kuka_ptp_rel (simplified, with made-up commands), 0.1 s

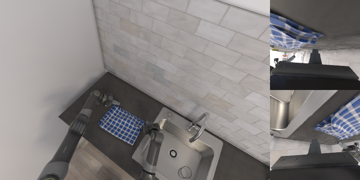R joints 50 -11 64 20 -70 -29, 720 67 255, 49 54 -68, -74 67 0, 0. L joints 54 35 24 83 -78 -88, 732 361 221, 44 -71 -55, 85 53 -1, 0. Torso joints 760. Camera 313 -25 1267, 49 28 -83, 56 -83 6

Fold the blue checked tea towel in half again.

R: PTP_REL {A1 0.02, A2 0.00, A3 -0.06, A4 0.01, A5 0.03, A6 0.00}
R: GRIP(0.2)
L: PTP_REL {A1 0.03, A2 0.00, A3 -0.08, A4 0.00, A5 0.00, A6 -0.04}
